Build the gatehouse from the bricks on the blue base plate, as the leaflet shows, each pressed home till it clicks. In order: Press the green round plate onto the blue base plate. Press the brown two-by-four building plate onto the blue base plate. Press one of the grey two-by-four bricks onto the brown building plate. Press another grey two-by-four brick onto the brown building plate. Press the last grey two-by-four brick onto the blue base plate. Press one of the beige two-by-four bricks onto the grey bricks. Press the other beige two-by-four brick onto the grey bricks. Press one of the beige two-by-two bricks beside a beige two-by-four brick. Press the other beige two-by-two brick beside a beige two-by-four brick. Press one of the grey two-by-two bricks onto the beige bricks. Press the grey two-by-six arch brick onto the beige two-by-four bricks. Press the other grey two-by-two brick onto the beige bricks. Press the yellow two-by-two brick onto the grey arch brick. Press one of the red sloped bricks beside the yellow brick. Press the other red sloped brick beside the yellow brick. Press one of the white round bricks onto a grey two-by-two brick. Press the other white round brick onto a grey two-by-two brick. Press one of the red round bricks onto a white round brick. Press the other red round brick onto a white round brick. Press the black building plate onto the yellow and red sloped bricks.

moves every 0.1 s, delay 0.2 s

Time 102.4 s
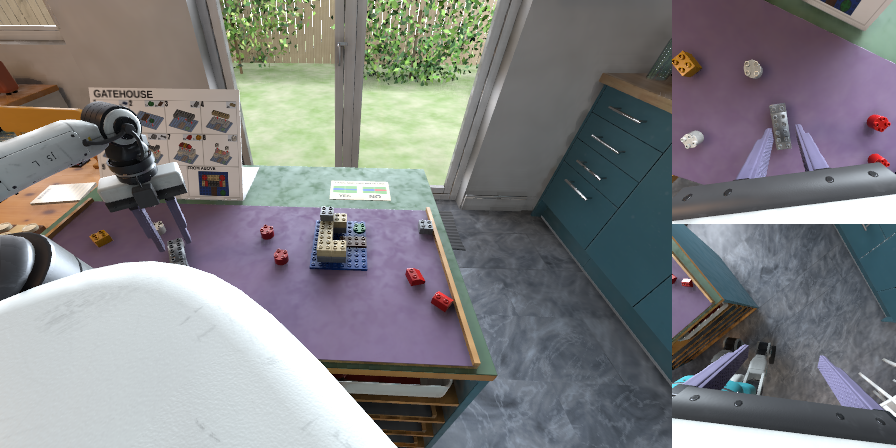C542 R601543227500600500567500426128e606507159 L412615362501600500588499548042e384549292 E548541

hold
hold
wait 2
L501506500
L501512500
L500513500500499500500
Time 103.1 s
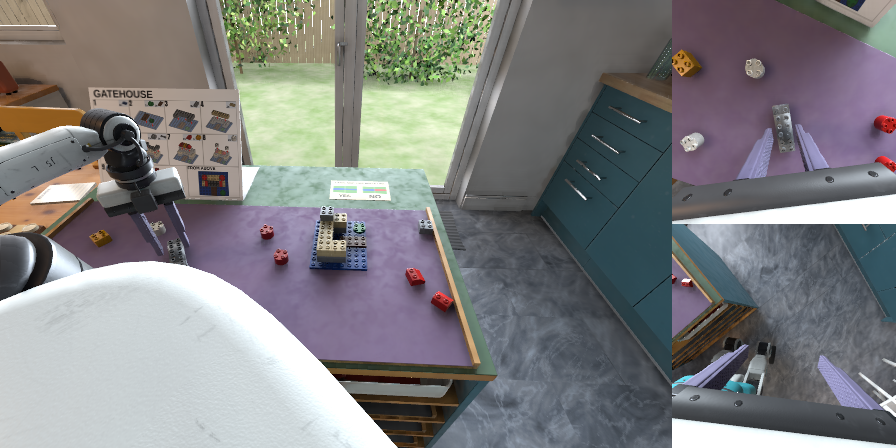C542 R601543227500600500567500426128e605507159 L411617361500600500588500547042e384549291 E548541

L500510500
hold
hold
L499500500
hold
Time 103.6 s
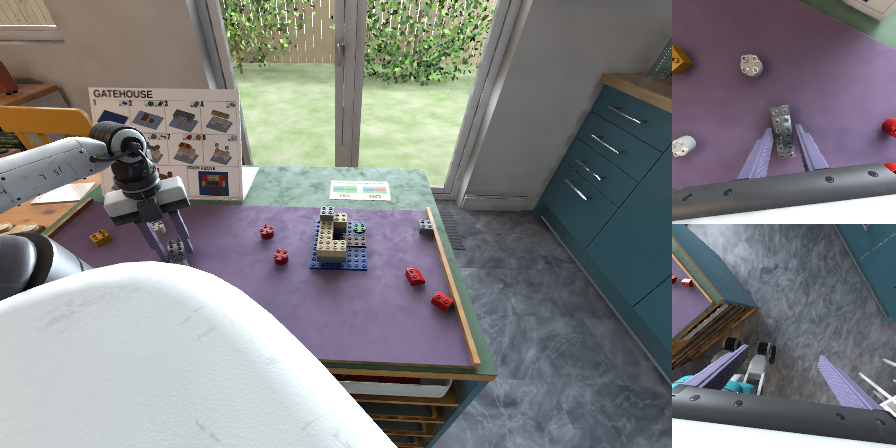C542 R601543227500600500567500426128e605507159 L412622361500600500588500548042e384549292 E548541

L500500500500500500460
hold
hold
hold
hold
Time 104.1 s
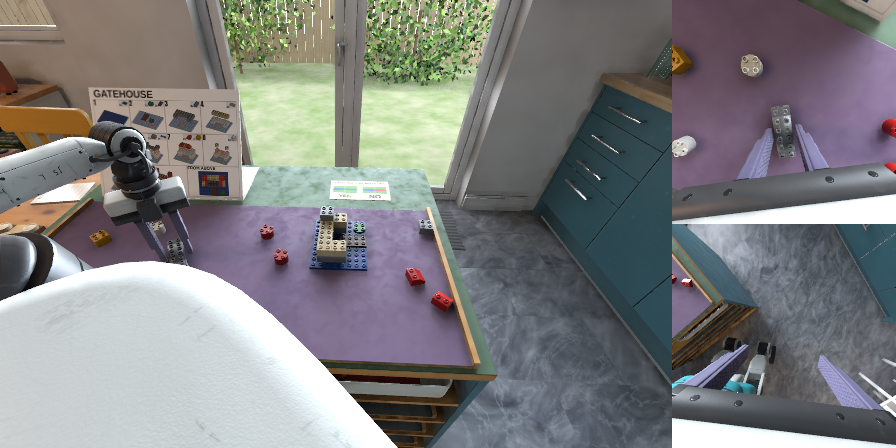C542 R601543227500600500567500426128e605507159 L411622361500600500588500548038e384549292 E548541

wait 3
L502488501500501500500
L507476501500502500500e501498504
L524472503500504500500e504498513
L543474505500506500500e508496524
L553480506499509500500e512495532
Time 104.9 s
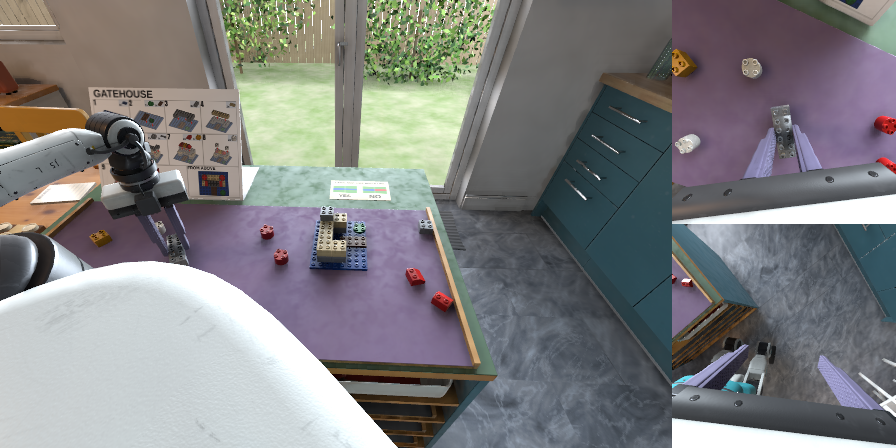C542 R601543227500600500567500426128e606507159 L413616362500600500588500547031e384548292 E548541

L556486506499510500500e516494536
L557490507500511500500e519493537
L557491506500512500500e522493537
L557491506500512499500
L557491507500512499500
